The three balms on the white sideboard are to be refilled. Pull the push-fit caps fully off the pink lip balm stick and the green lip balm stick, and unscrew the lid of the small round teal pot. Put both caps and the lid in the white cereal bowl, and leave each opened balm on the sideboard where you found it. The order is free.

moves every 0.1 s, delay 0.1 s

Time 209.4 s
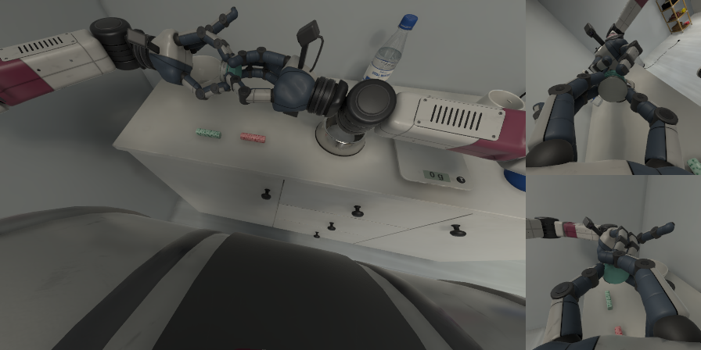C562 R489549332408497539539496592029t500480643i523489638m500527647r477523647e615547278 L482552337595506471476574437035t500525645i523479647m500472646r477398630e374542294

Lt500487496i500511496m500512497r500502502
Lt500473488i500523491m500524492r500505505
Lt500463480i500530485m500532487r500506505
Lt500466481r500506505
L500500500t500466481i500532485m500532487r500506505
Lm500529488r500506505
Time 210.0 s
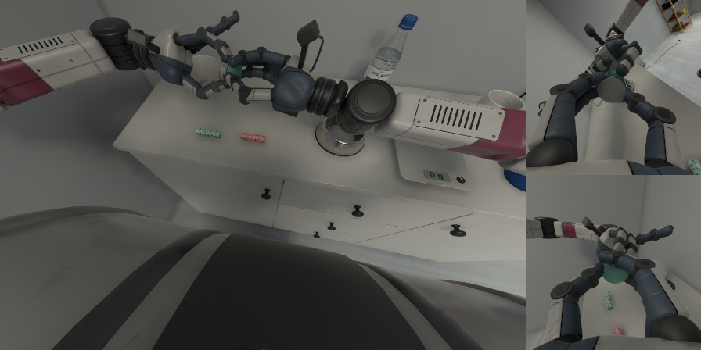C562 R489549332408497539539496592029t500479643i523489638m500526646r477522647e615547278 L482552337596506471476574437027t500521643i523481646m500476645r477403634e374542294

Lr500506504
hold
hold
L500500500494500502500
L500500499488499504500
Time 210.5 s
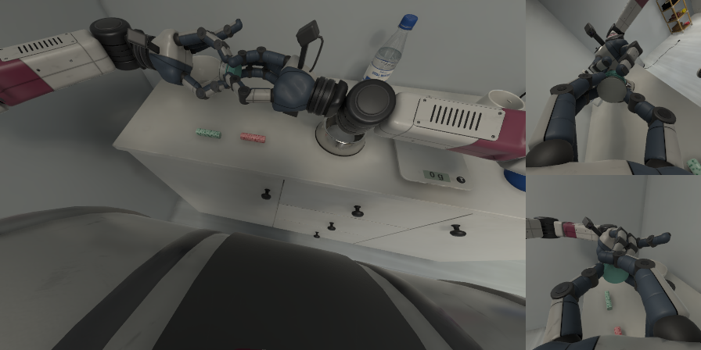C562 R489549332408497539539496592029t500479643i523489638m500526646r477522647e615547278 L482552337596506471476574437027t500521643i523481646m500476645r477414642e374542294

L499500499485499505500e499500499
L499500499486499505500t500469484i500528486m500526490r500496498
L500500500491499503500t500466482i500531485m500529489
L500500501496500502500t500466481i500530485
hold
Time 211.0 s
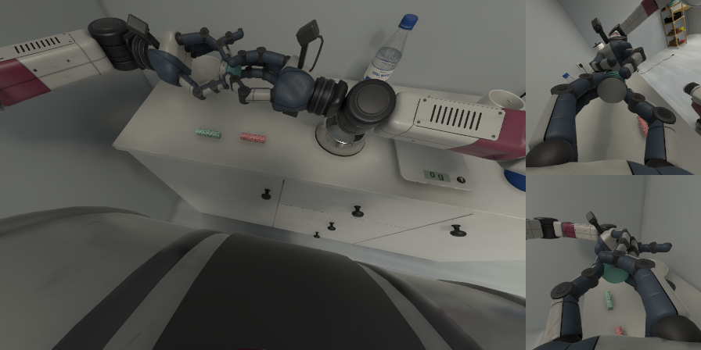C562 R489549332408497539539497592030t500479643i523489638m500526646r477522647e615547278 L482552336596507472473557422027t500521643i523482646m500476645r477413641e374541293

hold
L500501500494500502500
L500502501490499503500r500501500
L499503501488499504500
L499503501488499504500r500502501
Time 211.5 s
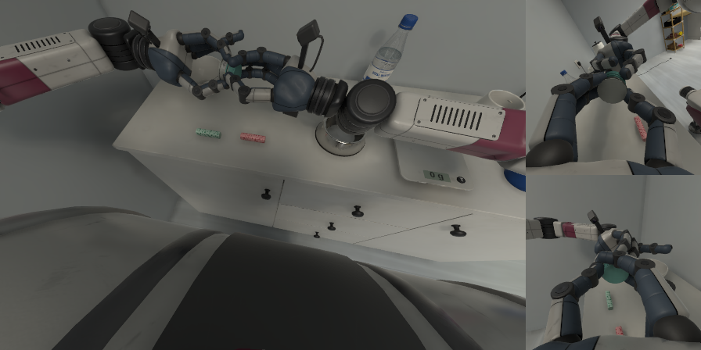C562 R489549332408497539540498592030t500479643i523489638m500527646r477522647e615547278 L482552336596507471472551419027t500521643i523482646m500476645r477412641e374541293

L499502501492499503500r500505503
R500498498502499499500
hold
Rt500530486r500471487
L500503502497500501500
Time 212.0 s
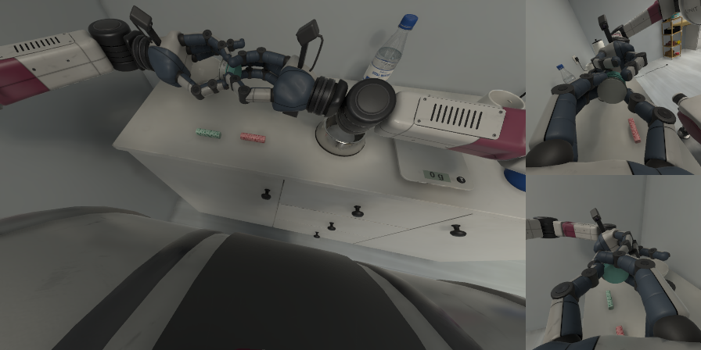C562 R489549332408497539539498592030t500479643i523489638m500527646r477522647e615547279 L482552336596507472471542414027t500521643i523483646m500476645r477417643e374540293

L500505503495500502500
L499508503492499503500
L499509504491499504500
Rt500530485r500473488 L499510504491499504500
Rr500468486
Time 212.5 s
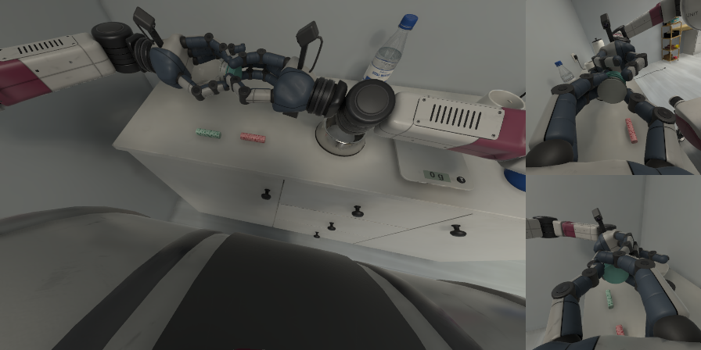C562 R489550333408498539539499592027t500480644i523489638m500525646r477524647e615547279 L482554336596507471471536411027t500521643i523483646m500476646r477418644e374541294

hold
hold
R500495497 L498504502494499503500
L498503502490499504500
L499502501489499505500
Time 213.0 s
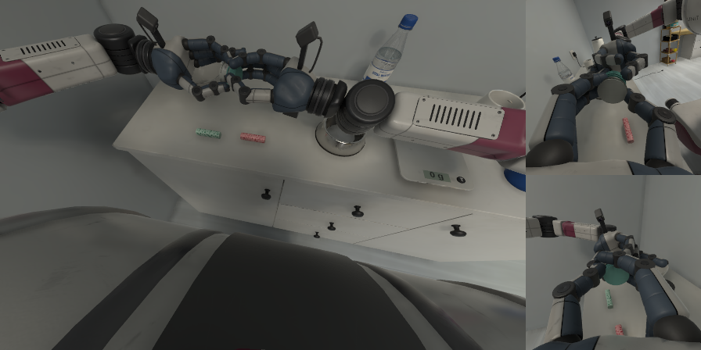C562 R489550333408498540540498592027t500481644i523489638m500525646r477524647e615547279 L482554337596507471471532410027t500521643i523483646m500476646r477418644e374541294

L499502501490499505500
L498502501493499503500
hold
L499503503497499502500
Rt500528486r500467485
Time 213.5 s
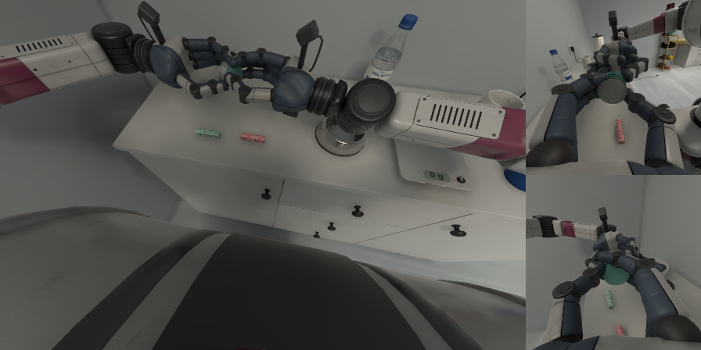C562 R489549333408498539539499592026t500481644i523489638m500525646r477524647e615547279 L482554336596507471471520407027t500521643i523483646m500476646r477418644e374540293

hold
L499503502496499502500
L498503502492499503500
L498503501489499504500
L499503501491499503500i500528486m500530487
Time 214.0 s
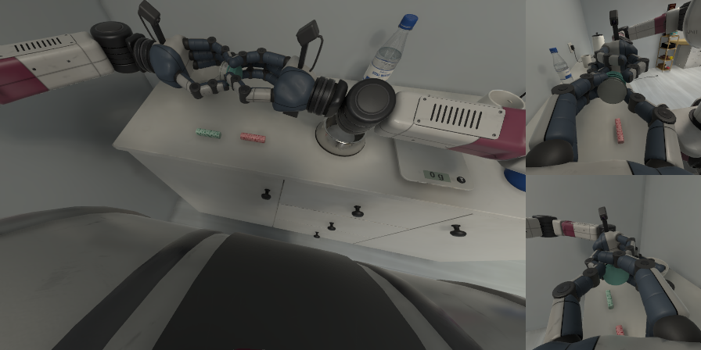C562 R489549333408498539539499592026t500481644i523489638m500525646r477524647e615547279 L482554336596508472471517406027t500521643i523483645m500476646r477418644e374539293

Rr500469486
Rr500470487
hold
L498503502496499502500
L497504502492499504500
Rr500468485 L497504502488499505500
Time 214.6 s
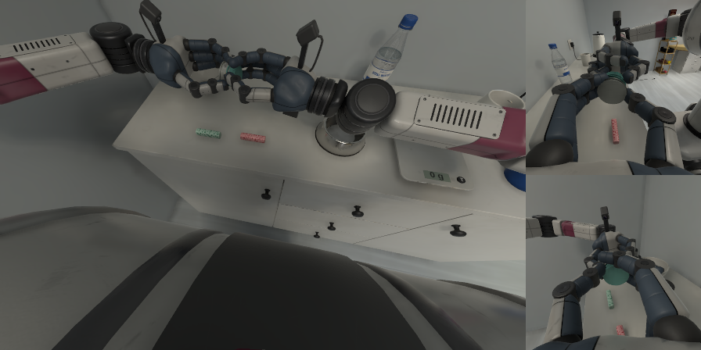C562 R489549333408498539539500592027t500481644i523489638m500525646r477524647e615547279 L481554336596508472472511405028t500521643i523484645m500476646r477418644e373539293

Rr500469487 L497504502490499504500
hold
Li500526487
L498504503
L498504503495500502500
L498504502490499504500
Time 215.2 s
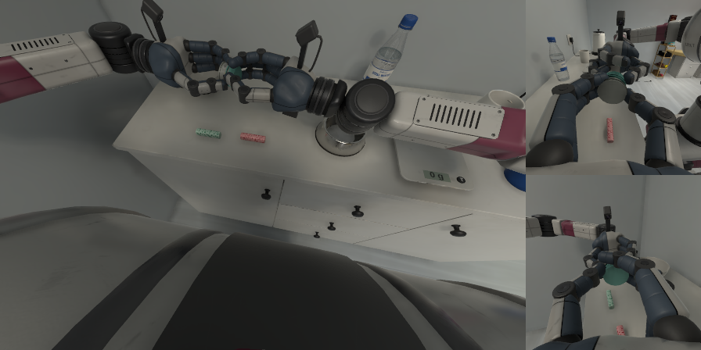C562 R488549333408498539539500592026t500481644i523489638m500525646r477524647e615547279 L481554336596508472472503404028t500521644i523484645m500476646r477418644e373538293

L498503502485498505500
L498503502488499504500
L498503502493499503500
hold
hold
